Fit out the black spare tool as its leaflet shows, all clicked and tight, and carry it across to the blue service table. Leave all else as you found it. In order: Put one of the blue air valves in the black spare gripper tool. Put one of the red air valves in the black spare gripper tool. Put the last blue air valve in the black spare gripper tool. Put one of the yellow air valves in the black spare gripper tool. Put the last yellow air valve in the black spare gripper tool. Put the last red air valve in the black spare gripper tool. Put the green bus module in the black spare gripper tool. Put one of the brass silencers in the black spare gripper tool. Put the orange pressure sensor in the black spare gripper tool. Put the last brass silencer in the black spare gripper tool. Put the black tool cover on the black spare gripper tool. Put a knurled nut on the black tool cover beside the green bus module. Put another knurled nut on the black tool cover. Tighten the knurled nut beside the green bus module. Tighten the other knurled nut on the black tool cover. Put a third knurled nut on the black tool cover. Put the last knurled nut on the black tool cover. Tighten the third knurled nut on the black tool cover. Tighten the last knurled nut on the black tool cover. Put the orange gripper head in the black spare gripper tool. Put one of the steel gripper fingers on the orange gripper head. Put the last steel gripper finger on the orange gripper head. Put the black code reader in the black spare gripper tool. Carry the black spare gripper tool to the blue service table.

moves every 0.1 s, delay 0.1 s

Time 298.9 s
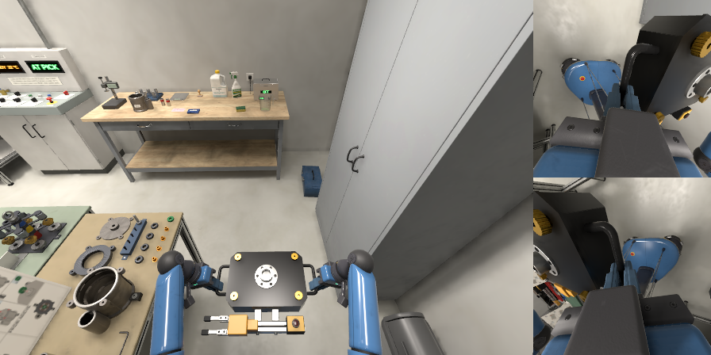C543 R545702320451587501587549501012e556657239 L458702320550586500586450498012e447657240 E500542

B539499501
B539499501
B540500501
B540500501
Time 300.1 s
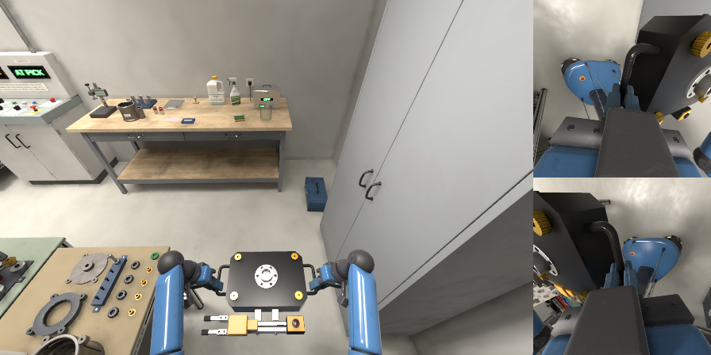C543 R545702320451587501587549501012e556657239 L458702320550587500586450498012e447657239 E500542

B542499501
B543499501
B542499501
B542499501
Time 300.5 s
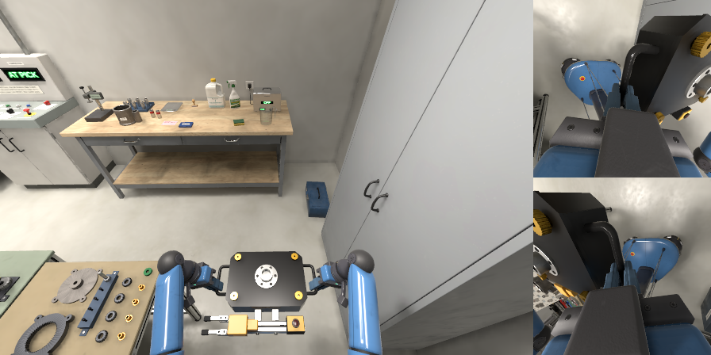C543 R545702320451587501587549501012e556657239 L458702320550587500587450498012e447657239 E500542

B542499501
B542500500
B541500500
B541499501
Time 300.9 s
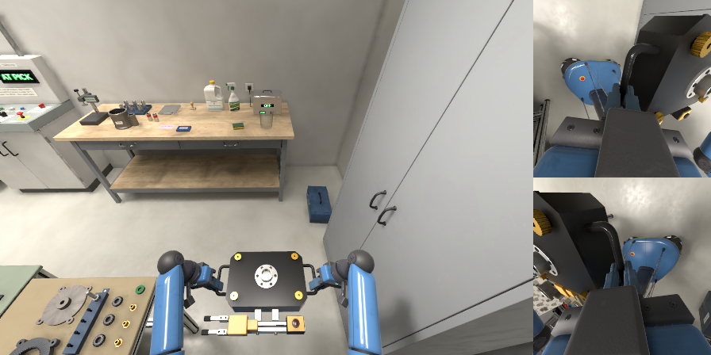C543 R545702320451587501587549501012e556657239 L458702320550587500587450498012e447657239 E500542

B540499501
B540499501
B539499500
B539499500
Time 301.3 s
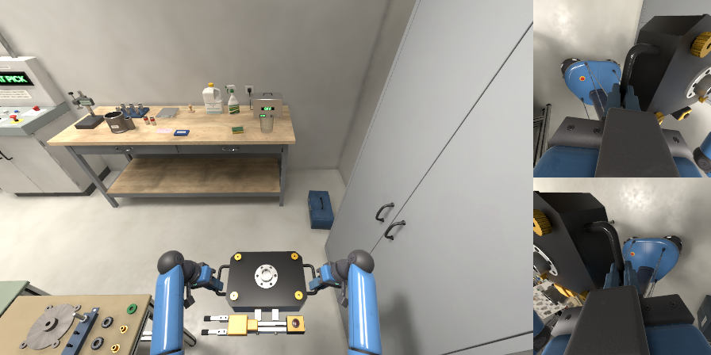C543 R545702320451587501587549501012e556657241 L458702320550587500586450498012e447657241 E500542

B538499501
B537499501
B536500501
B536500501
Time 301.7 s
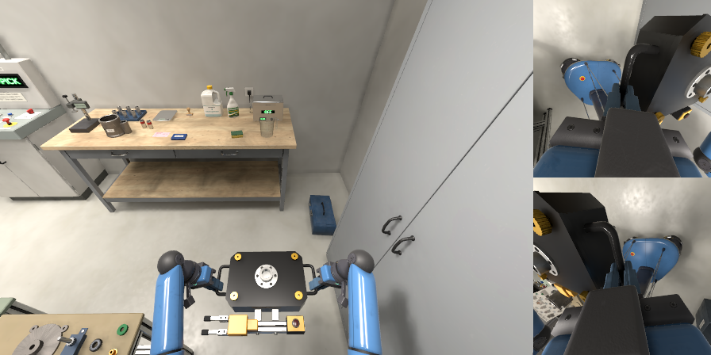C543 R545702320451587501587549501012e556657239 L458702320550587500587450498012e447657239 E500542

B536499501
B535499500
B533499500
B532499500
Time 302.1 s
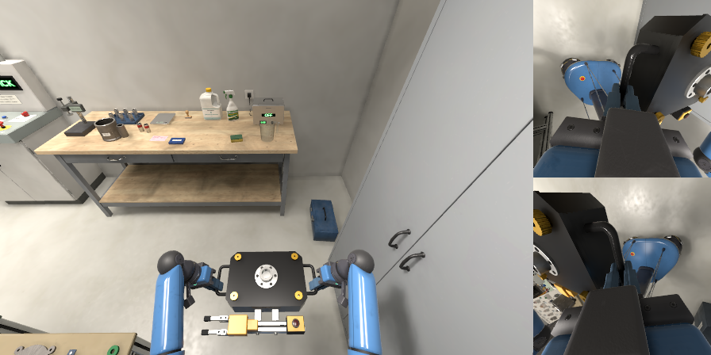C543 R545702320451587501587549501012e556657239 L458702320550586500586450498012e447657239 E500542

B532499501
B531500501
B529500501
B528500500
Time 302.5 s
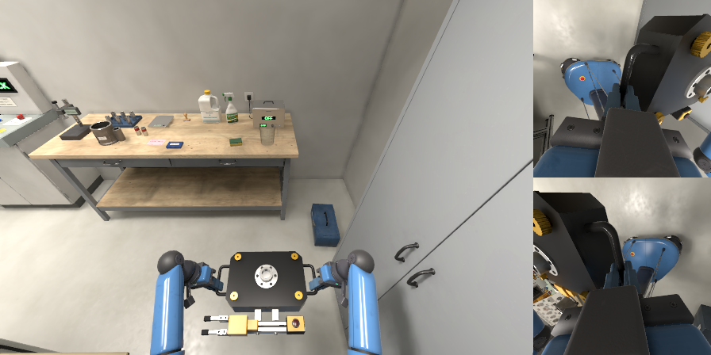C543 R545702320451587501587549501012e556657241 L458702320550587500587450498012e447657241 E500542

B527499500
B526499500
B525499501
B524500501
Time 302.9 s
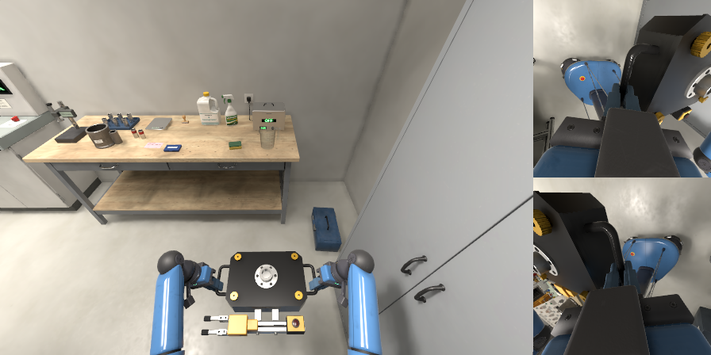C543 R545702320451587501587549501012e556657239 L458702320550586500586450498012e447657240 E500542

B522500500
B521500500
B520499500
B519499500
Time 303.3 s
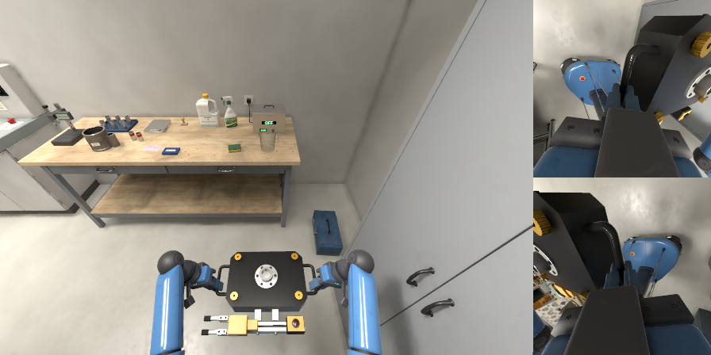C543 R545702320451587501587549501012e556657240 L458702320550586500586450498012e447657240 E500542

B517500500
B515500501
B514500501
B513500500
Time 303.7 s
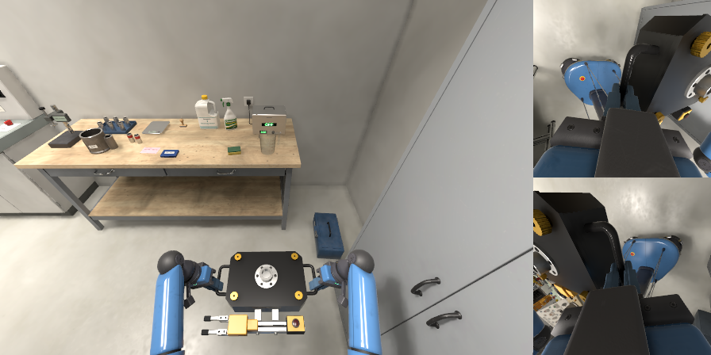C543 R545702320451587501587549501012e556657240 L458702320550587500587450498012e447657240 E500542

B512500500
B510499500
B508500500
B507500500
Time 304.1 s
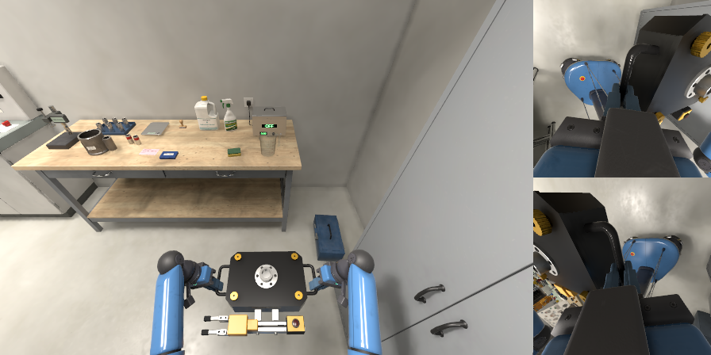C543 R545702320451587501587549501012e556657241 L458702320550586500586450498012e447657241 E500542

B506500500
B504500500
B502500500
hold
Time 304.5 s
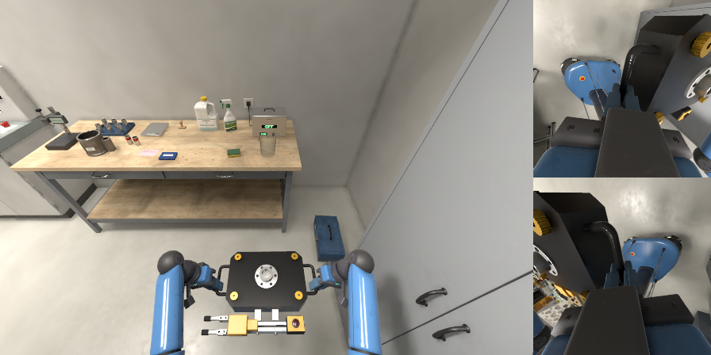C543 R545702320451587501587549501012e556657241 L458702320550587500587450498012e447657241 E500542

hold
R502491496500500500500
B501500501
B502500502
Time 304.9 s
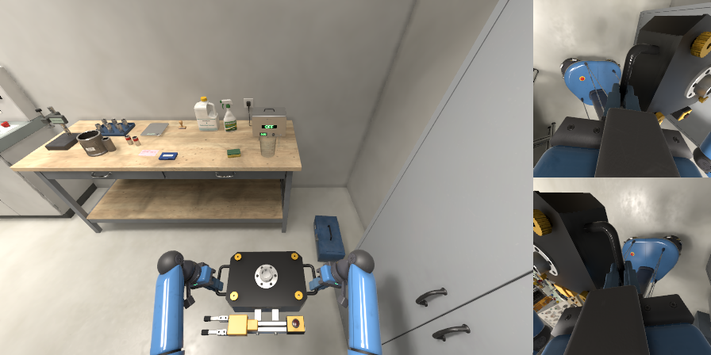C543 R545702320451587501587549501012e556657241 L458702320550586500586450498012e447657242 E500542

B504500503
B505500504
B507500506
B508500507
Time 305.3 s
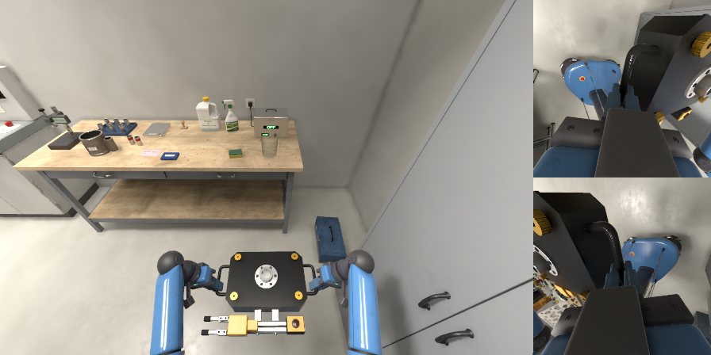C543 R545702320451587501587549501012e556657240 L458702320550586500586450498012e447657241 E500542

B510500509
B511500510
B513500511
B515500513
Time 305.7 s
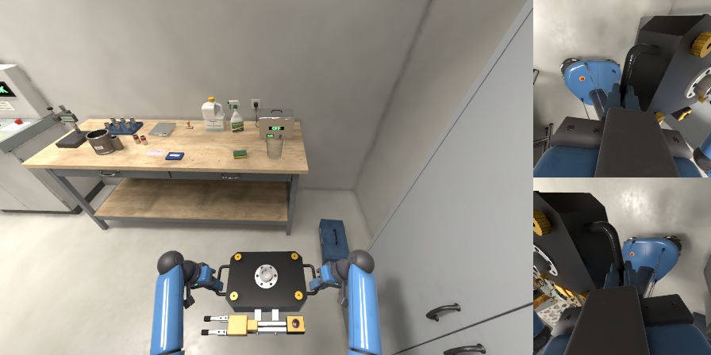C543 R545702320451587501587549501012e556657240 L458702320550586500586450498012e447657241 E500542

B516500514
B517500515
B519501517
B520501518
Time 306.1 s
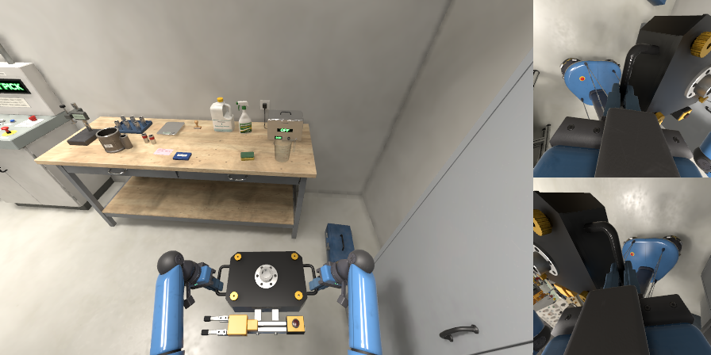C543 R545702320451587501587549501012e556657241 L458702320550586500586450498012e447657242 E500542

B521500519
B523500520
B525501521
B525501522
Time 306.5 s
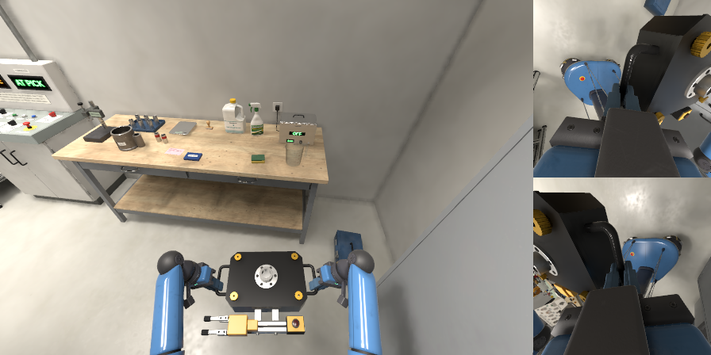C543 R545702320451587501587549501012e556657239 L458702320550586501586450498012e447657241 E500542

B526500524
B528500525
B530501526
B530501526
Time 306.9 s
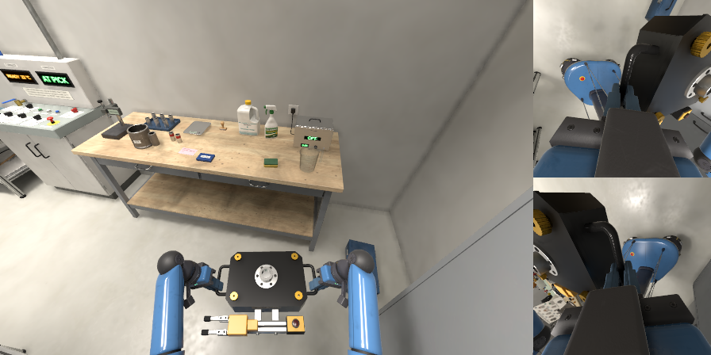C543 R545702320451587501587549501012e556657239 L458702320550586500586450498012e447657240 E500542

B531501527
B532501529
B533501530
B534500530
